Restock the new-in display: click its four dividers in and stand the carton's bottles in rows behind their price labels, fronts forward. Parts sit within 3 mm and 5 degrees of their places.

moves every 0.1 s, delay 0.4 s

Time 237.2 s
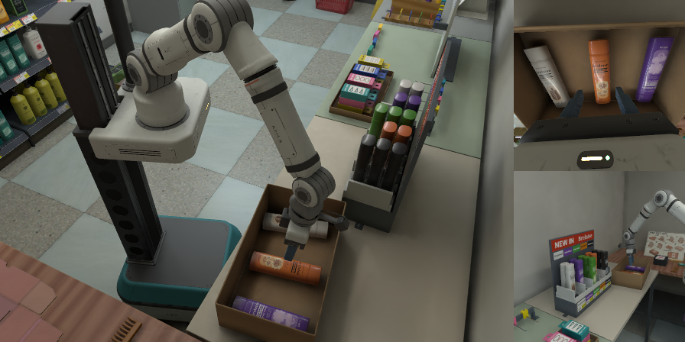C545 R519708384484599504473500404061e484585429

hold
R500500500
hold
hold
R500502500
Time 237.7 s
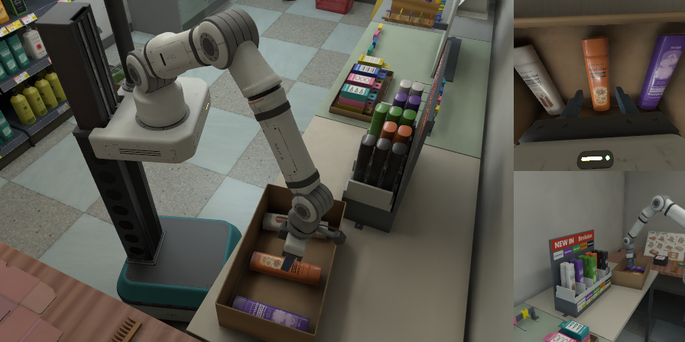C545 R518715384483598504473500404061e486589428

R500505500
R500510500
R500514500
R500518500
R500520500
R500520500
R499518500
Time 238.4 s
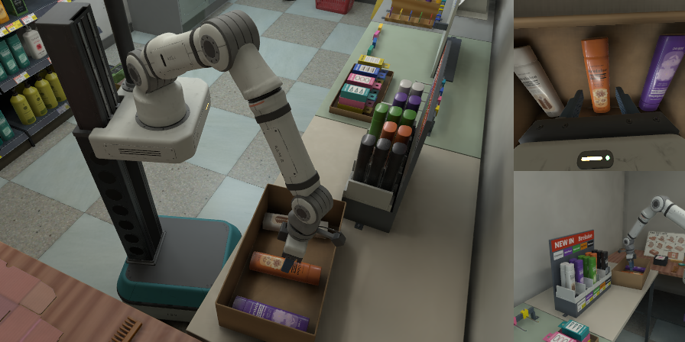C545 R518718384483598504473500404061e487591427

R500516500
R500513500
R500509500
R500505500500500500484
R500502500
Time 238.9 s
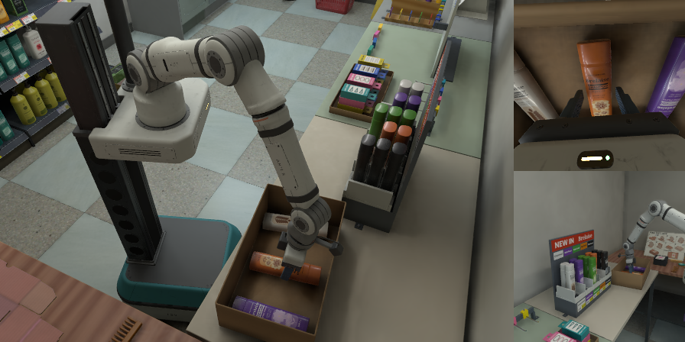C545 R518728384483598504473500404061e489598424

R500501500
hold
hold
hold
R499498500
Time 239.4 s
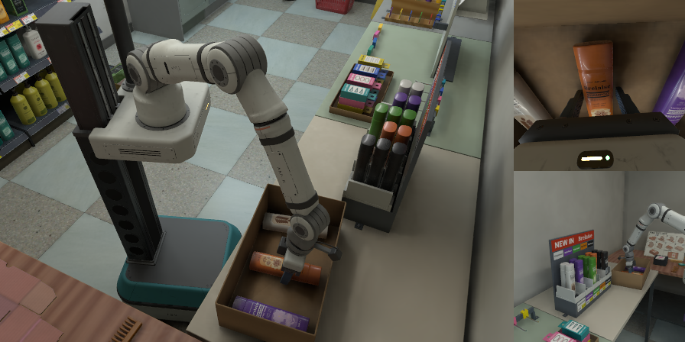C545 R518731384483598504473500404054e490600424

R499494500500500500494
R500484499
R501475499
R501464500
R501456500
R501449501
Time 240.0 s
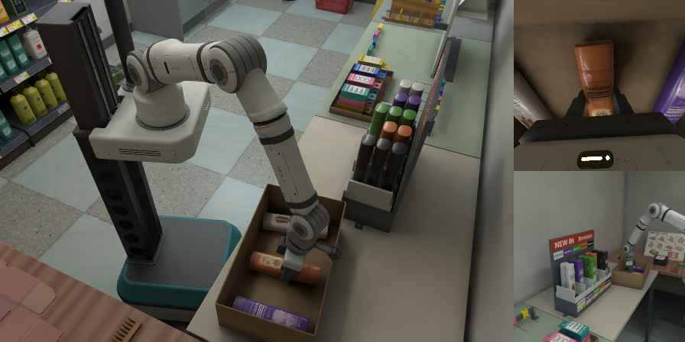C545 R518729384483598504473500404049e489598424

R501448502499500499500
R504452506498500497500
R508458511497501494500
R513467518495502491500
R517474524493502488500
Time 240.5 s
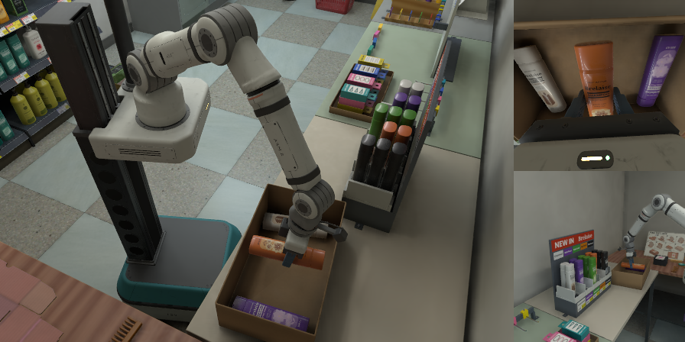C545 R519707384484599504473499404049e484583430

R520482530492502485500
R522485533492503484500
R522488535492504483500
R521489536492503483500
R519490537492503483500
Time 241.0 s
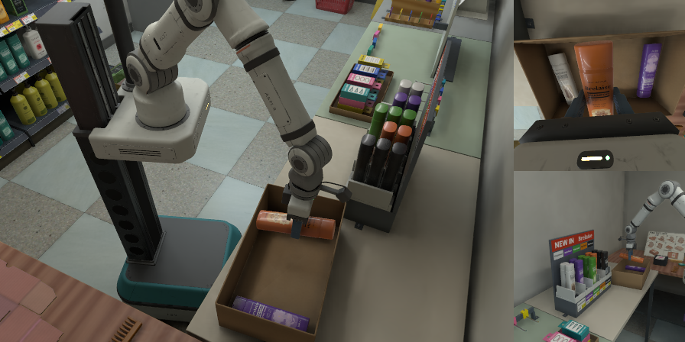C545 R526691394502600494470495405048e477567443

R519490536492503483500
R519489535492503482500
R519489535492502482500
R518489534492502482500
R518489533493502483500
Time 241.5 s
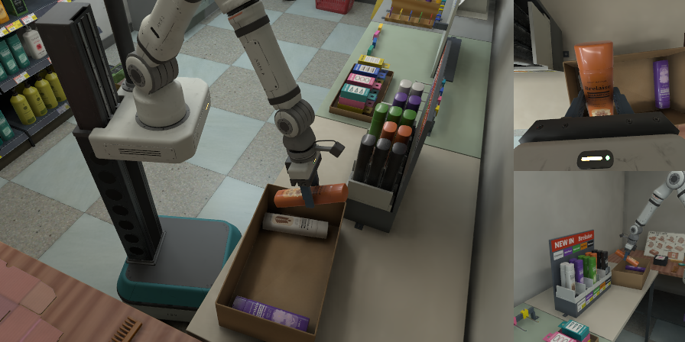C545 R536686413531593479462491408048e473557458

R519489532493502482500
R519489531493501482500
R519490531493500482500
R520490530493500482500
R521492530493500482500
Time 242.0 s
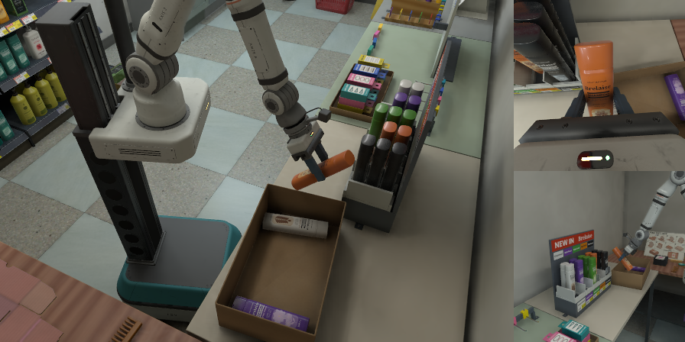C545 R546680430557575466456493411048e474554469

R523493530492499482500
R525496531492498482500
R527498532493498482500
R526501532494498483500
R523503529495497485500
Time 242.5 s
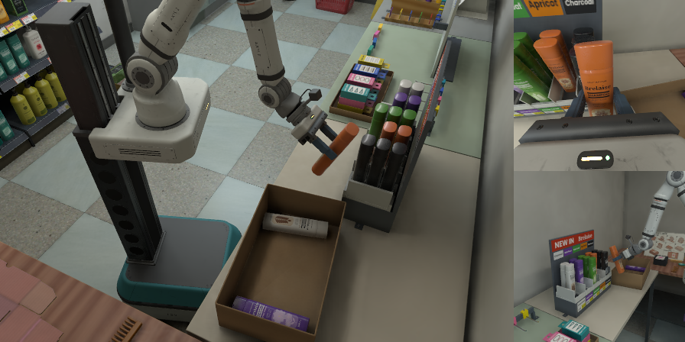C545 R557676446577549458454496411048e485559477

R517504523496497489500
R512504516497498492500
R507502508498499495500
R503500503
hold
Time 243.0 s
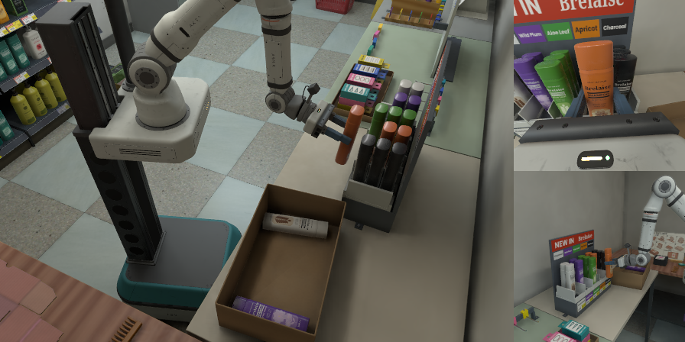C545 R569677461588522458457500410048e501573487

hold
hold
hold
R504499498
R509499496
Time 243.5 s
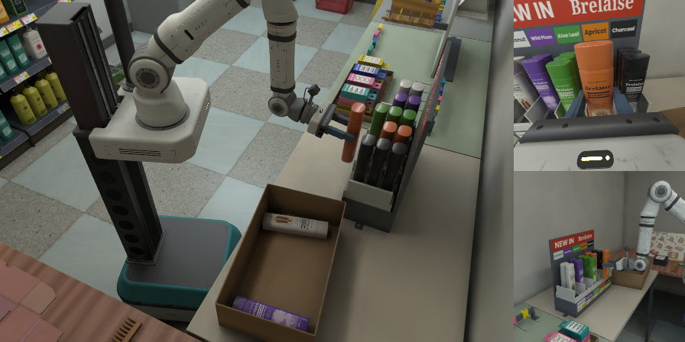C545 R571678463589518458458500409048e504576489

R517500492
R522501489500501500500
R523501489
R519503492
R512505495
R506508497
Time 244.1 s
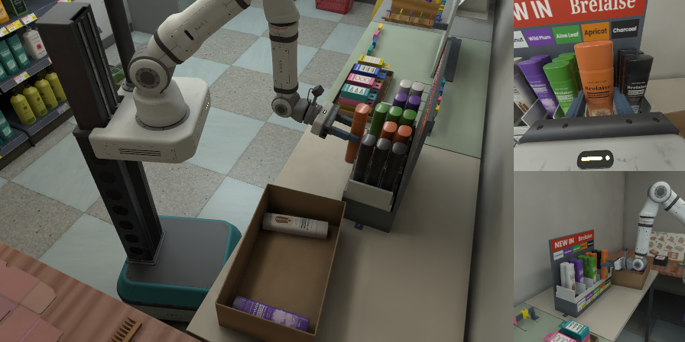C545 R576678461589517458457500409048e505577487

R502511499
R500514500
R499513500
R499512500
R500507500
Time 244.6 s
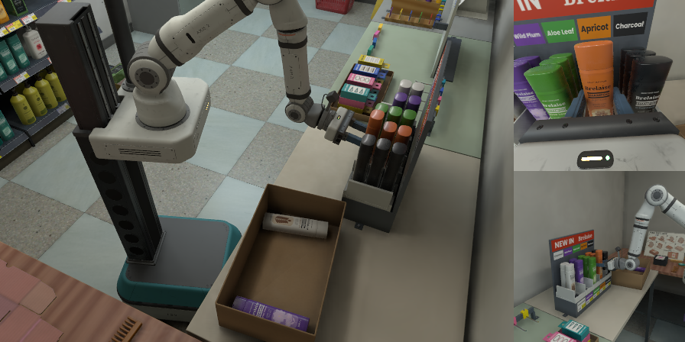C545 R583681458589518457457500410048e508581485

R500504500500500500512
R500501500
hold
hold
R499500500
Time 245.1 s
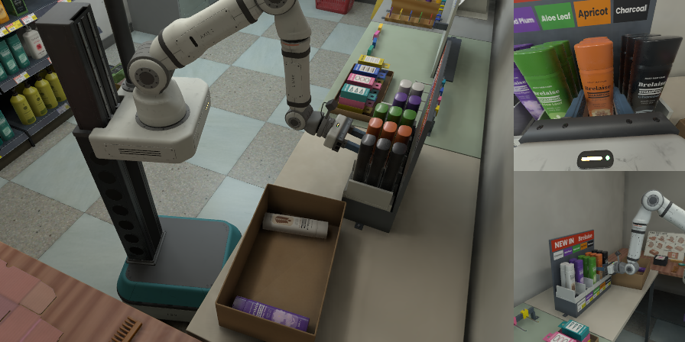C545 R583687458589517458457500410049e511586485

hold
hold
hold
R495499503
R488497506
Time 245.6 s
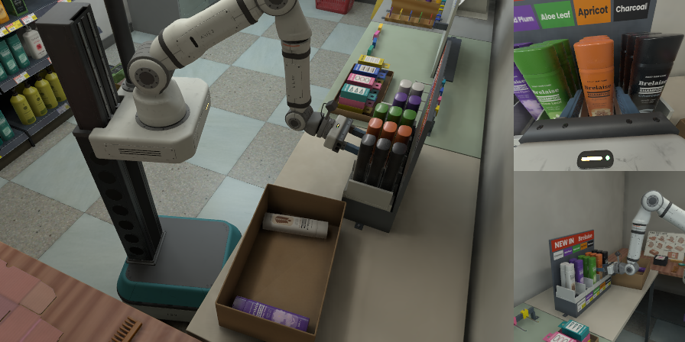C545 R583687458589518458457500410060e511586485

R478495510
R470493510501501500500
R467493504504503500500
R468493494508506499500
R473496481512508498500
R479497471514510497500
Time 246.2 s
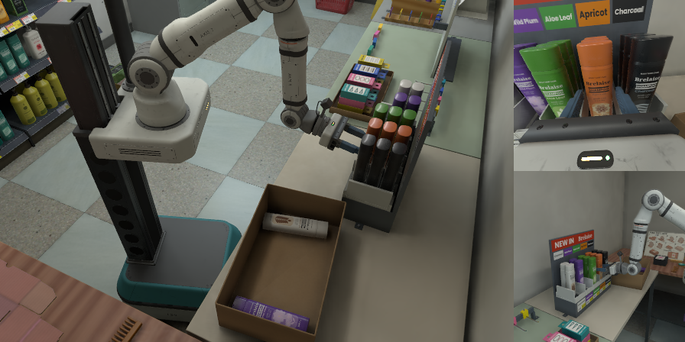C545 R576686460589518458457500410060e509583487

R483499465515511497500
R485499464516512497500
R485500465517512497500
R485500467517512496500
R485502468516512496500
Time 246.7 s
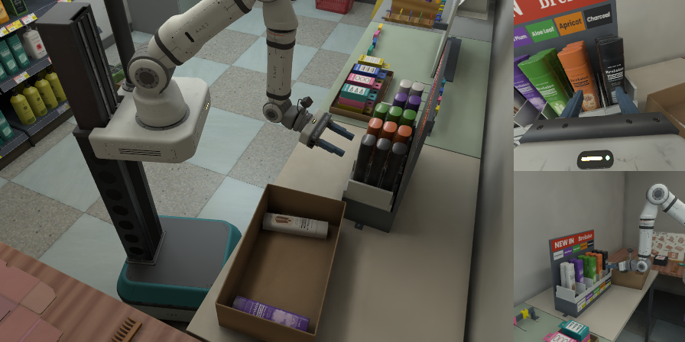C545 R563684453584524451446517417060e504577482

R486502468516512496500
R486503469516512495500
R485503470515512495500
R485503471515512495500
R486503471515512495500
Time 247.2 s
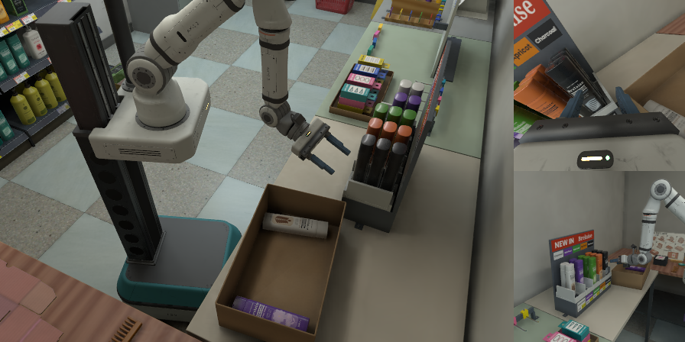C545 R555684435574535443433543439060e498571472

R486503472515512495500
R486504472515512495500
R486504473515513494500
R486504474515513494500
R486504475515512494500
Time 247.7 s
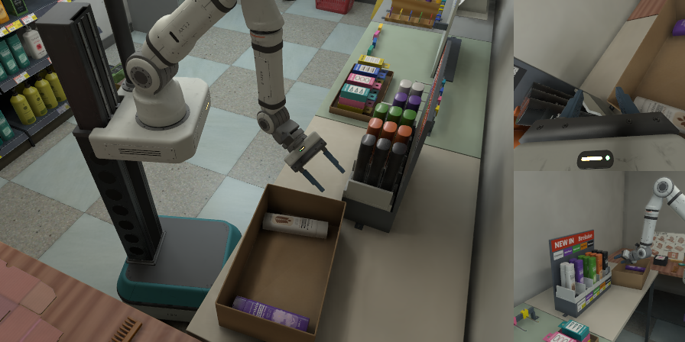C545 R548686420565545439428562469060e491568463

R486504475515512494500
R486504475515513494500
R487504476515513495500
R487505476514513495500
R486505476514514495500
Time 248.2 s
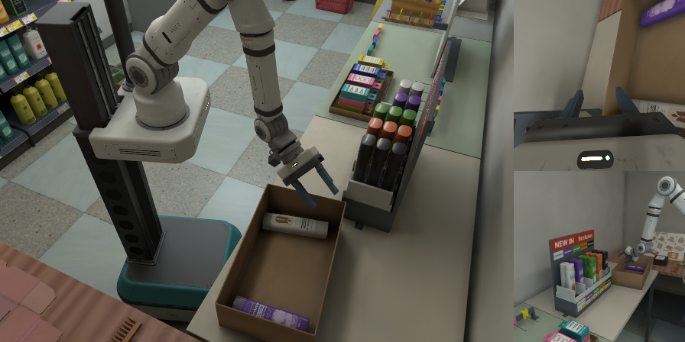C545 R541688406557555439432573503060e485566455

R485505476514514495500
R486504477514514495500
R486504477514514495500
R486504477513514495500
R486504477513514496500
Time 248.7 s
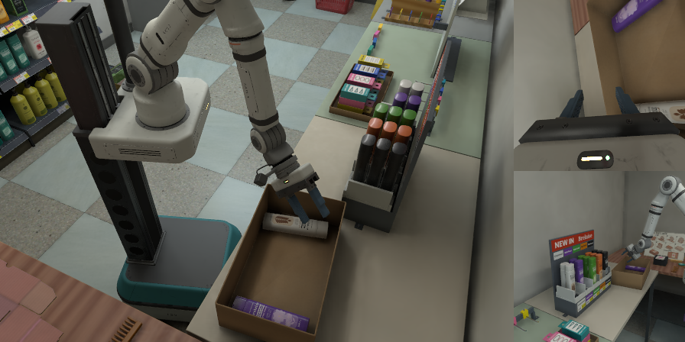C545 R534690393548566443444574537060e479565448

R485504478513515496503
R485504478513515496500
R484504478513515497500
R484504478513515498500
R484504478513516498500
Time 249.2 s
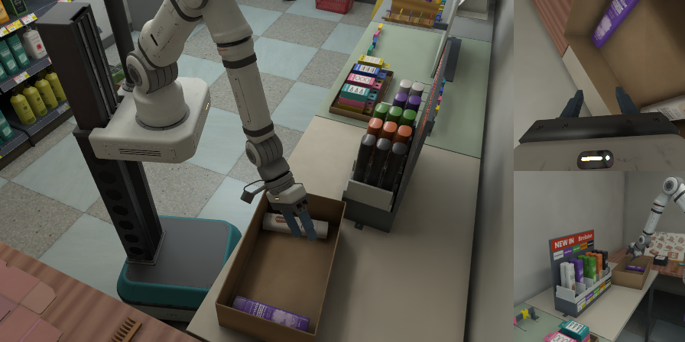C545 R527693381541576449463565566060e473566442

R484504479512516498500
R484504480512516499500
R483504480512516500500
R482504480511517501500
R482504481510518502500
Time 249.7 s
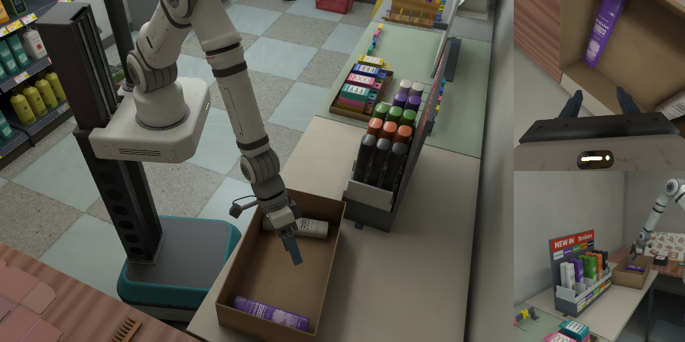C545 R519695370531585458487548587063e469568435

R484505482510517503500
R486508484509516503500
R489511487507514503500
R492511491504510502500
R496510495503506502500
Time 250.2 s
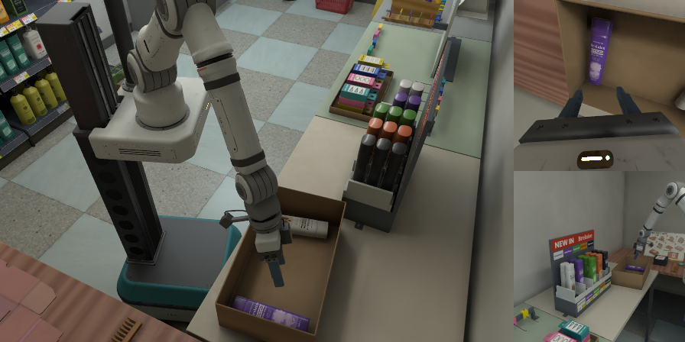C545 R510697360519593468515530594063e467572428

R498506498501503501500
R500503499
R500501500
hold
hold
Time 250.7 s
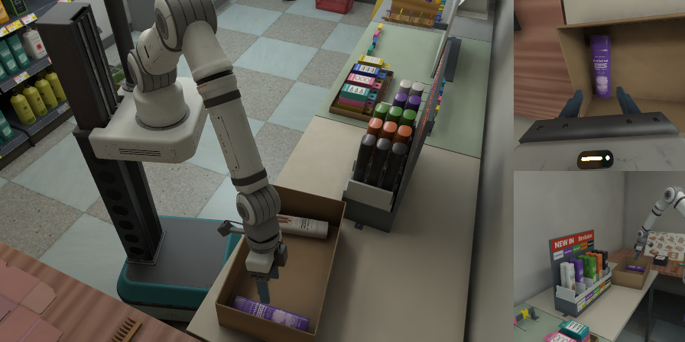C545 R505702354510596474531521593063e468577424

hold
R500503501
R500508501
R500516500
R501523500
R500528499
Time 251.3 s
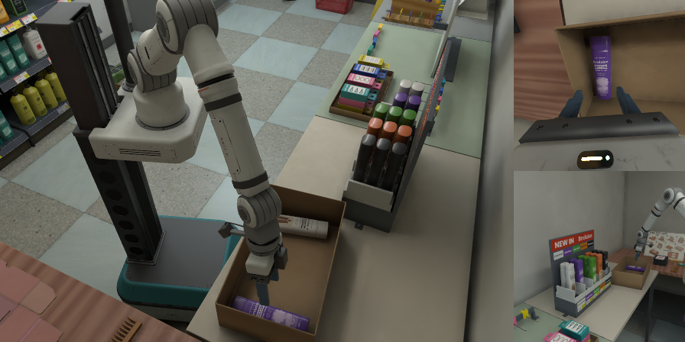C545 R505703354510596474532522592063e468578423

R500529498500499500500
R499528496
R498525494
R498522494
R498520495
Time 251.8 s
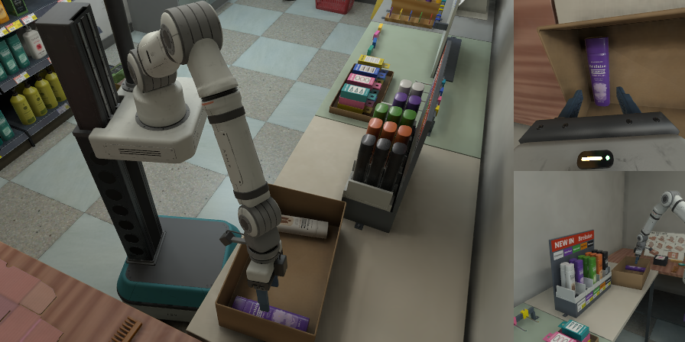C545 R506713354510596474531522592063e471585419

R498518497
R499515499
R500510500
R500506500500500500481
R500503500
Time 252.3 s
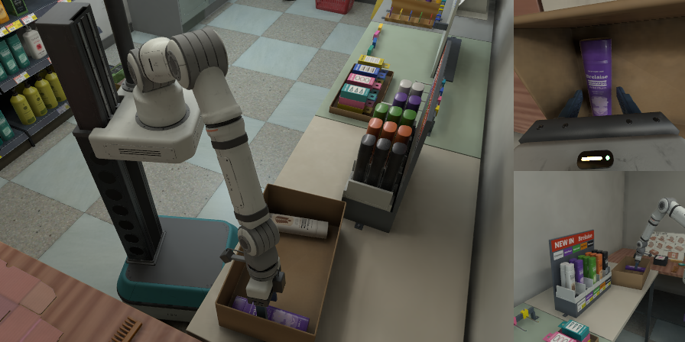C545 R505725352510596474530522593063e472594414

hold
R500500500
hold
hold
R500497501
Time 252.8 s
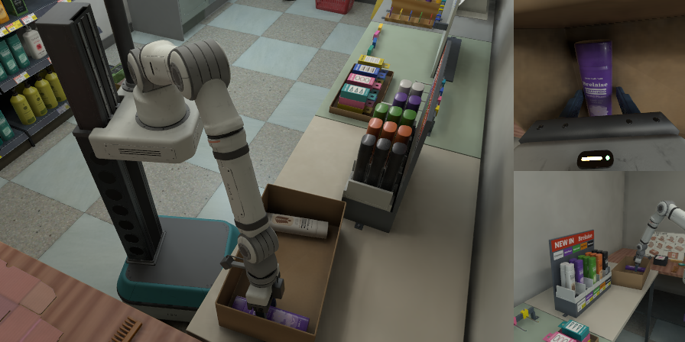C545 R505730351510596474531522593053e473597413

R501493502500500500492
R501483503
R502473504
R503461507
R503453510500500500504
R504448511
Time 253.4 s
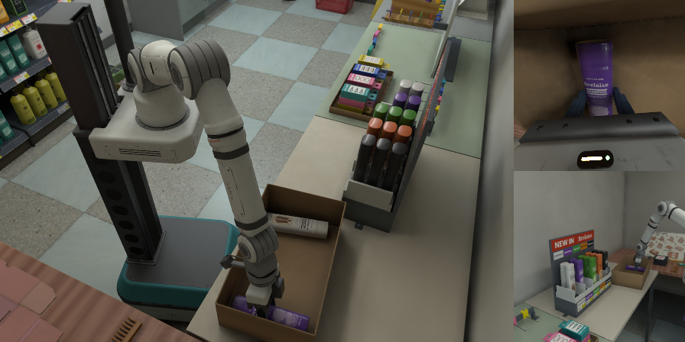C545 R505728352510596474531522593050e473594414

R504449513500498499500
R507457516499495499500
R509466519497492498500
R513477523496488498500
R516486527494485498500
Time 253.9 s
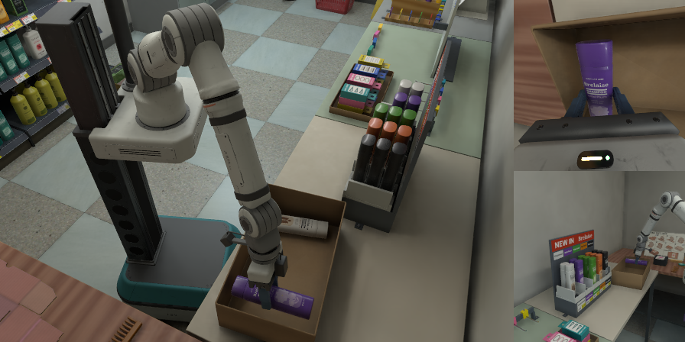C545 R507706356510596474530522593049e469577424

R518493530493483498500
R519496531492482497500
R519497532491482498500
R519498532491482498500
R520498534491482498500
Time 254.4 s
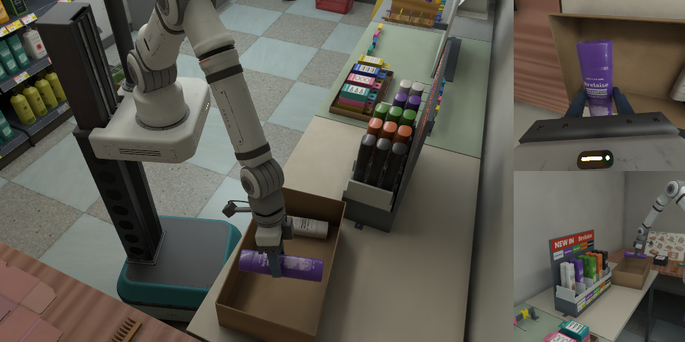C545 R513693368518594470513528595050e468567435

R519497533490482499500
R517497534489483500500
R517496533488483501500
R517496533489483501500
R516495532489483501500
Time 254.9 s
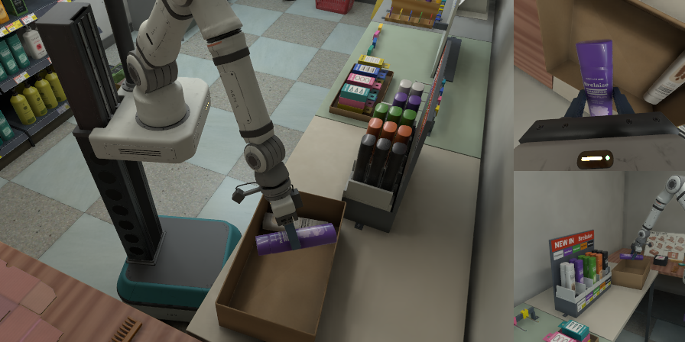C545 R523692384533587464484543589050e470562444

R515495531488483501500
R514495531487484501500
R514495530487484501500
R514494530488484502500
R513494529487484502500
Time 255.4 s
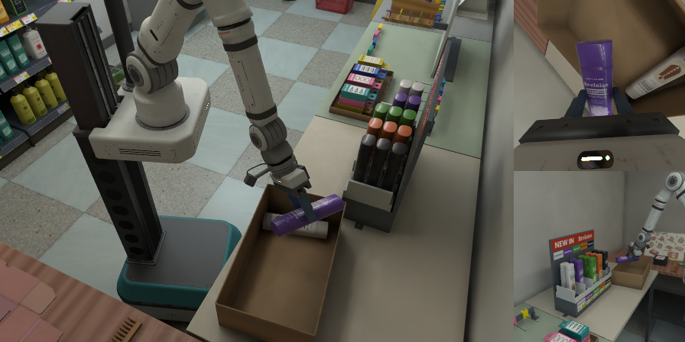C545 R531690401543580458459559569050e475560453

R513494529487485502500
R513495528487485502500
R513494528486485502500
R512494528486486502500
R513493527486486502500
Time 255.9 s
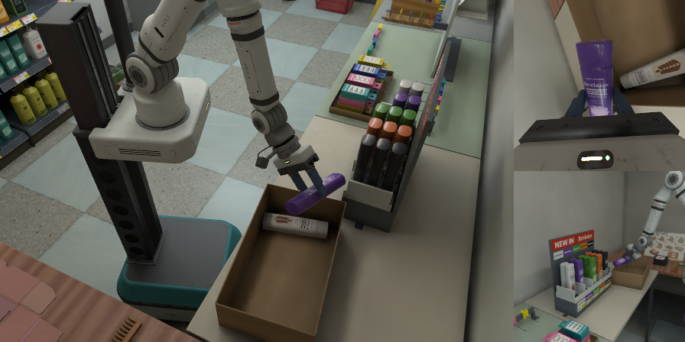C545 R538688417554571454441570539050e479559461

R514494527486486502500
R514494527485486502500
R514493528485486502500
R514493528485486502500
R515493528485486502500
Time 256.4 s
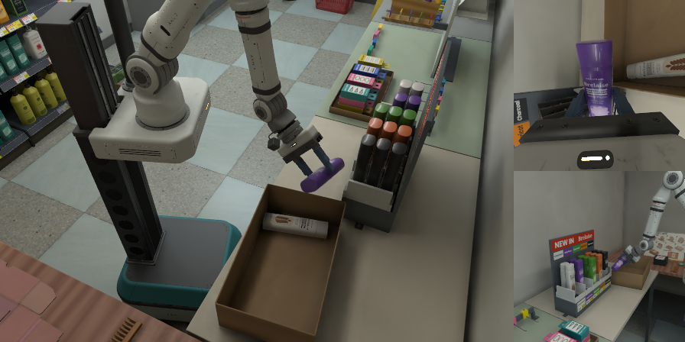C545 R545685431563561453432573505050e484560470

R515494528485487502500
R516494529485487501500
R516494529484487501500
R517494530484487501500
R517495530484488501500
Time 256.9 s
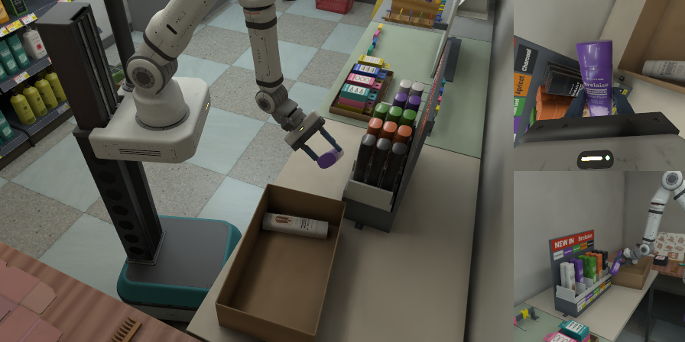C545 R553682445573551454433567469050e489562478

R518495532484488501500
R519495532484488501500
R519496533484487500500
R520497534484487500500
R521497535483488499500
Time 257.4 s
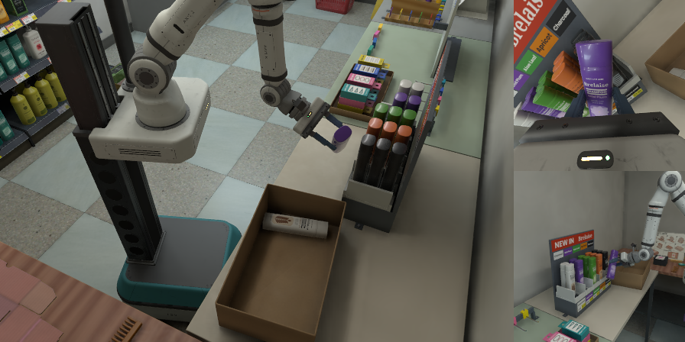C545 R561680461581540458442552437050e494565488

R521497536483489499500
R522498537483489499500
R523498537483489499500
R523499535484490498500
R522500532486491498500
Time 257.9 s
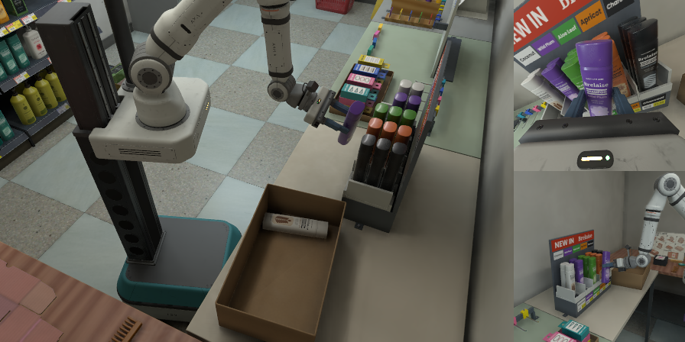C545 R572678478590529466458530414050e499571498

R518500524490493499500
R513499517493495499500
R507499509496497499500
hold
hold
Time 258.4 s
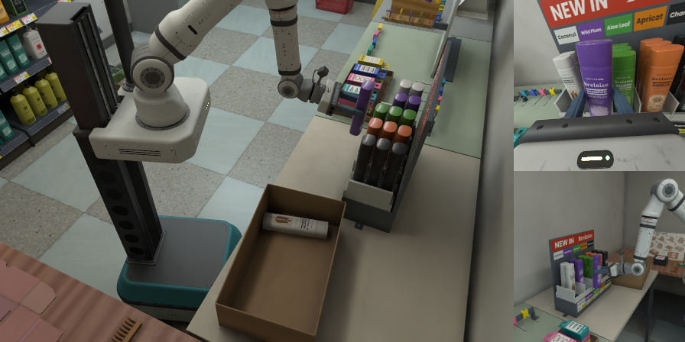C545 R583678496595519475474505404050e504577507

hold
hold
hold
R504500498
R509500496
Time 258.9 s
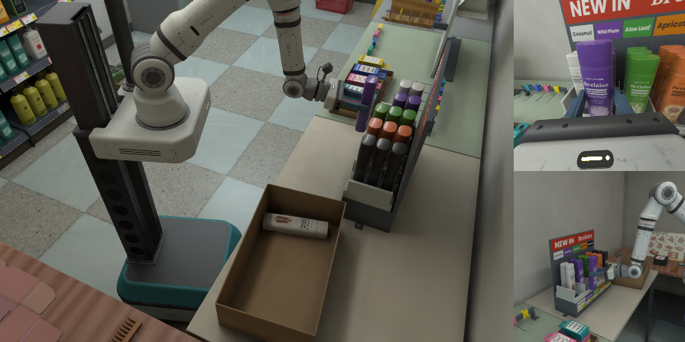C545 R586678499596517478478500403050e504579508

R517500493
R522500490499500500500
R523501489
R519503491
R512505495
R506508497
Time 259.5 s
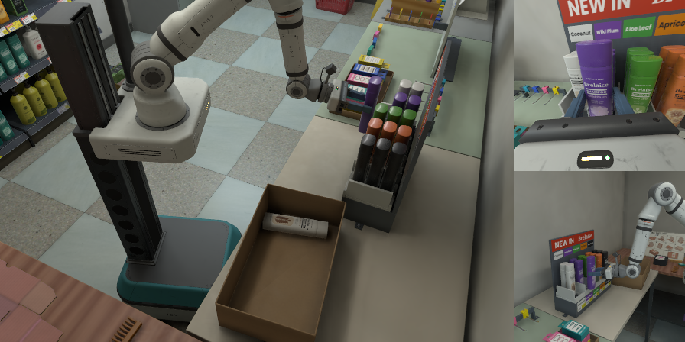C545 R591678497596517478478500403050e506580505

R502512498
R500513499
R499514500
R499511501
R499507501
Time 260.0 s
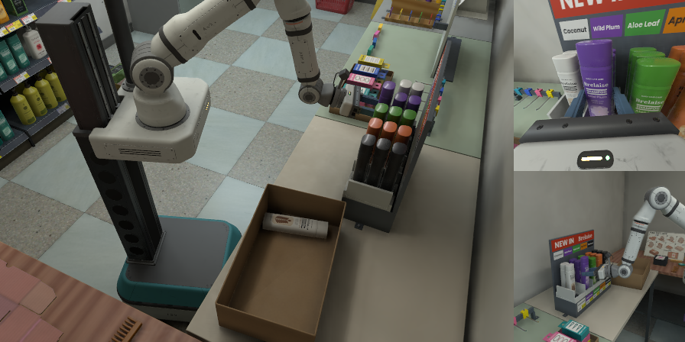C545 R598681494596517478477499403050e510585503

R500504500500500500511
hold
hold
hold
hold
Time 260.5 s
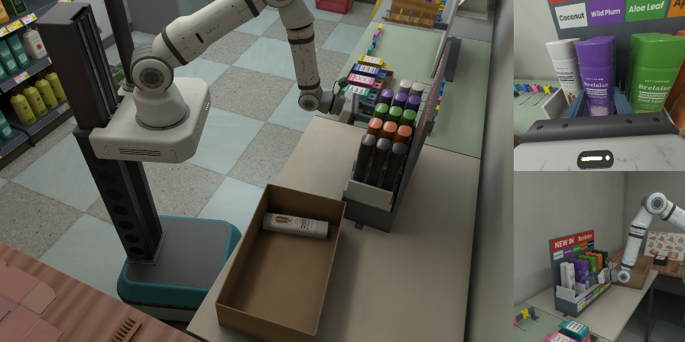C545 R598687494596517478477499403050e512589504

hold
hold
hold
hold
hold
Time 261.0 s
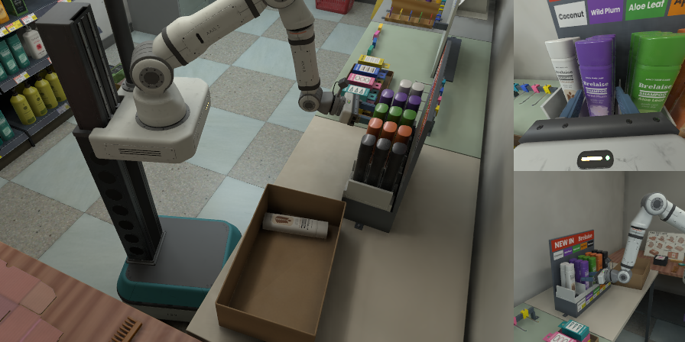C545 R598687494596517478477499403061e513589503

R499500500
R494499502
R488497503
R477495505500500501500
R470494504
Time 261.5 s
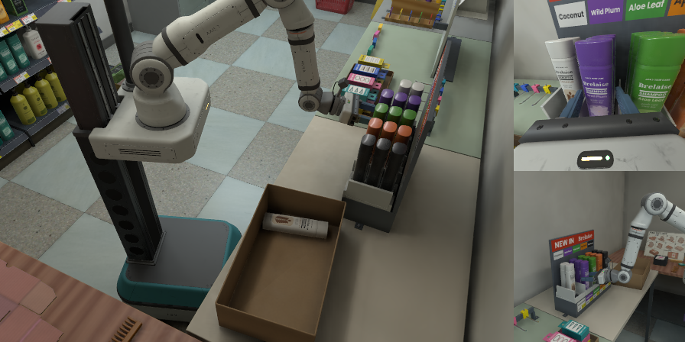C545 R598687494596517478477499403061e513589504

R466496500501501504500
R469498493501501508500
R475502482502501513500
R482506473503502517500
R486509468503503519500
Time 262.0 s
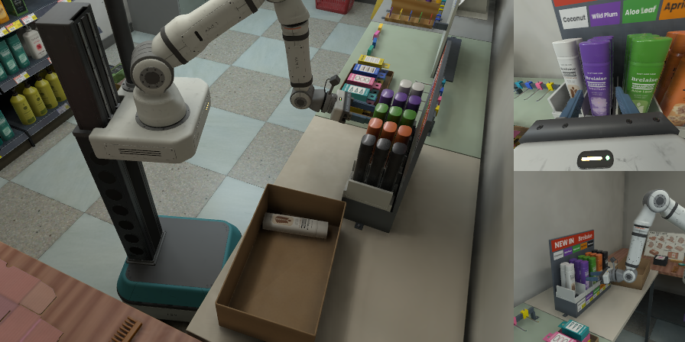C545 R588686496596518478477499403061e509584505

R486510467503502519500
R485511466503502520500
R483511465504502520500
R482511465504501520500
R481511466505501519500
